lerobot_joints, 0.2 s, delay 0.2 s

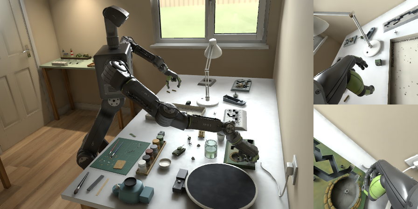R joints 53 30 -58 40 35 -38 41, 661 -384 769, 5 -2 -100, 94 -34 5, 0, tips 17 40 105, 19 50 106, 7 43 68, -10 40 60, -21 40 54. L joints 64 96 -93 128 35 -45 68, 364 404 904, 0 1 -100, -98 -18 0, 60, tips 15 -9 124, 24 -84 125, 7 -84 125, -10 -40 66, -22 -39 59. Torso joints 463. Base. Camera 241 -1384 1567, -1 91 -41, 100 -2 -7
{"right_j1.pos": 52.5, "right_j2.pos": 30.4, "right_j3.pos": -58.4, "right_j4.pos": 40.0, "right_j5.pos": 34.9, "right_j6.pos": -38.3, "right_j7.pos": 41.1, "right_grip.pos": 0, "right_thumb_x.pos": 17.1, "right_thumb_y.pos": 40.2, "right_thumb_z.pos": 105.2, "right_index_x.pos": 19.5, "right_index_y.pos": 50.3, "right_index_z.pos": 106.4, "right_middle_x.pos": 6.7, "right_middle_y.pos": 43.2, "right_middle_z.pos": 67.7, "right_ring_x.pos": -9.8, "right_ring_y.pos": 40.0, "right_ring_z.pos": 59.9, "right_little_x.pos": -21.4, "right_little_y.pos": 39.9, "right_little_z.pos": 54.5, "left_j1.pos": 63.8, "left_j2.pos": 95.6, "left_j3.pos": -93.0, "left_j4.pos": 127.7, "left_j5.pos": 34.8, "left_j6.pos": -45.1, "left_j7.pos": 68.3, "left_grip.pos": 62, "left_thumb_x.pos": 15.3, "left_thumb_y.pos": -9.3, "left_thumb_z.pos": 124.2, "left_index_x.pos": 23.9, "left_index_y.pos": -84.2, "left_index_z.pos": 125.5, "left_middle_x.pos": 6.6, "left_middle_y.pos": -84.0, "left_middle_z.pos": 125.2, "left_ring_x.pos": -9.7, "left_ring_y.pos": -40.2, "left_ring_z.pos": 65.7, "left_little_x.pos": -21.6, "left_little_y.pos": -39.1, "left_little_z.pos": 59.5, "t1.pos": 463.2, "forward.pos": 0.0, "left.pos": 0.0, "turn_left.pos": 0.0}

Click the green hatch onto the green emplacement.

{"right_j1.pos": 52.3, "right_j2.pos": 31.0, "right_j3.pos": -58.3, "right_j4.pos": 41.2, "right_j5.pos": 34.7, "right_j6.pos": -38.8, "right_j7.pos": 41.5, "right_grip.pos": 0, "right_thumb_x.pos": 20.2, "right_thumb_y.pos": 54.0, "right_thumb_z.pos": 96.6, "right_index_x.pos": 22.5, "right_index_y.pos": 37.3, "right_index_z.pos": 98.4, "right_middle_x.pos": 6.7, "right_middle_y.pos": 44.3, "right_middle_z.pos": 63.3, "right_ring_x.pos": -9.8, "right_ring_y.pos": 41.7, "right_ring_z.pos": 56.1, "right_little_x.pos": -21.5, "right_little_y.pos": 41.2, "right_little_z.pos": 51.8, "left_j1.pos": 63.7, "left_j2.pos": 95.6, "left_j3.pos": -93.0, "left_j4.pos": 127.7, "left_j5.pos": 34.7, "left_j6.pos": -45.1, "left_j7.pos": 68.4, "left_grip.pos": 62, "left_thumb_x.pos": 15.2, "left_thumb_y.pos": -9.5, "left_thumb_z.pos": 124.2, "left_index_x.pos": 24.1, "left_index_y.pos": -84.3, "left_index_z.pos": 125.5, "left_middle_x.pos": 6.7, "left_middle_y.pos": -84.1, "left_middle_z.pos": 125.2, "left_ring_x.pos": -9.7, "left_ring_y.pos": -40.2, "left_ring_z.pos": 65.7, "left_little_x.pos": -21.5, "left_little_y.pos": -39.1, "left_little_z.pos": 59.5, "t1.pos": 463.2, "forward.pos": -0.2, "left.pos": 0.1, "turn_left.pos": 0.0}
